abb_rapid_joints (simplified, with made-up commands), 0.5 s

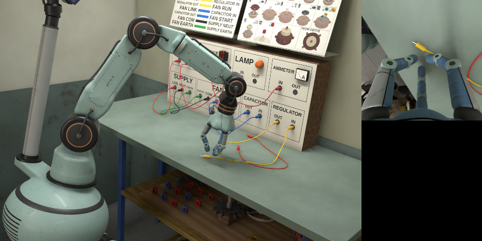R joints 37 15 98 11 68 10, 361 -240 45, -12 16 -98, 61 -77 -20, 20, tips 0 -18 147, 15 9 146, -16 9 146. Torso joints 101. Base. Camera -693 -1108 630, 67 66 -34, 72 -69 7
MoveAbsJ [36.6,15.1,97.6,11.5,68.5,9.8], v10, fine, tool0;
g_MoveTo 19.9;
Set_thumb [0.0,-18.1,146.6];
Set_index [15.3,9.1,146.3];
Set_middle [-15.5,8.9,146.3];
Set_torso [101.0];
Set_base [0.0,0.0,0.0];

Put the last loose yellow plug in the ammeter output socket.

MoveAbsJ [33.7,15.2,101.1,11.5,64.3,12.6], v80, fine, tool0;
g_MoveTo 19.8;
Set_thumb [0.0,-17.6,146.8];
Set_index [15.7,9.3,146.5];
Set_middle [-15.8,9.0,146.4];
Set_base [0.2,0.0,0.0];
